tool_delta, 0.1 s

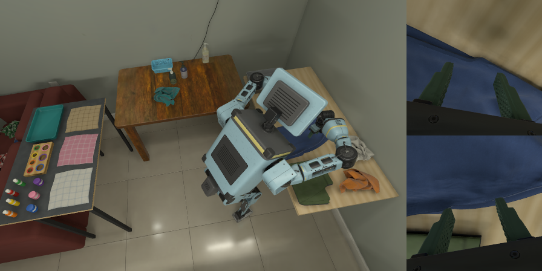R 726 1272 831, 1 100 1, 88 -1 48, 56. L 617 1274 1029, 0 100 1, 88 0 48, 56. Base. Camera 2207, -3 83 55, 100 4 0

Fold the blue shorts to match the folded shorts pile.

R500500500 L500500500 B496533460
